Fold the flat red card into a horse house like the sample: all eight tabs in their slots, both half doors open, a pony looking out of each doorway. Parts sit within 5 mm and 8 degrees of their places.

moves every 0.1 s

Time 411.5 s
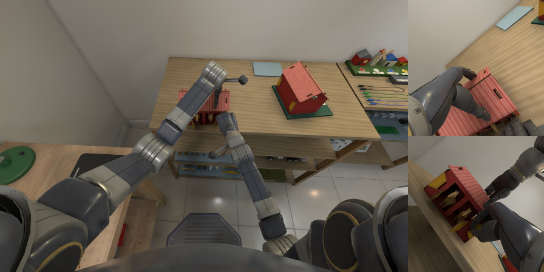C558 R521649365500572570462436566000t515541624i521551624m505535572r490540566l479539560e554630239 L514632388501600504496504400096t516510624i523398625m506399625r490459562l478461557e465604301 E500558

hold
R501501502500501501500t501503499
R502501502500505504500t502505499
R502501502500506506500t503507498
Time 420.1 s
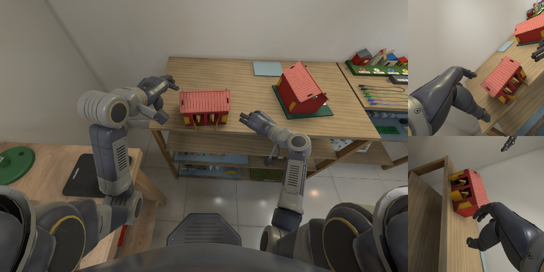C558 R550642357496572569417459538050t515514624i524579626m507579625r490540566l479539560e552631243 L471598346513593535466538414096t516512623i523398625m506393625r490459565l479461559e442626269 E500558

R500498498 L499499498
R500498498
hold
hold
R483500498500499499500t500506500i500494500m500494500
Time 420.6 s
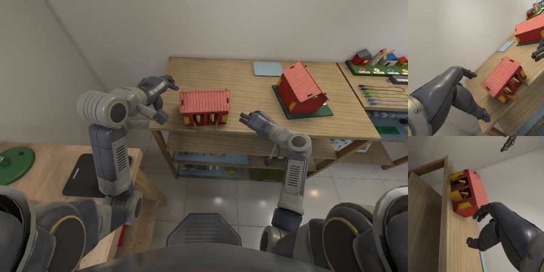C558 R550642356496572569417459538050t515514624i524579626m507579625r490540566l479539560e552631243 L471598346513593535466538414096t516512623i523398625m506393625r490459565l479461559e442626269 E500558

R465500497500498498500t500512500i500488500m500488500
R458500497501498498500t500512500i500488500m500488500
R458500498501498498500t500511500i500488500m500488500
R459500497500497498500t500508500i500494500m500495500
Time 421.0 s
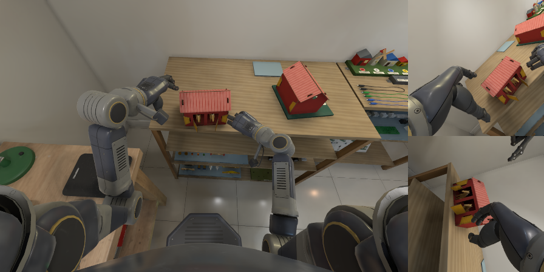C558 R534642356496572570415462535023t515527624i524565626m507566625r490540566l479539560e553630239 L471598346513593535466538414096t516512623i523398625m506393625r490459565l479461559e442626269 E500558

R460499497500497498500t500503500i500495500m500495500
R460500498501498497500i500498500m500499500
R459500498501498497500t501508497i499494498m500494498r500500499l500500499
R459500497500497498500t500502500i500499500m500499500l500501500
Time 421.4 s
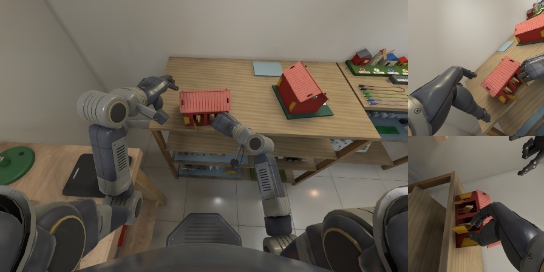C558 R515642355497572570412465532013t515532624i524560625m507561625r490540566l479539560e554630240 L471598346513593535466538414096t516512623i523398625m506393625r490459565l479461559e442626269 E500558

R460500497500497498500t501507498i499497499m499497499r500500499l500500499
R460500497500497498500t501513496i499494498m499494498r500500497l500500497
R463500497500498498500t500498501i500502500m500501500r500500501l500500501
R477499498501499499500r500500501l500500501
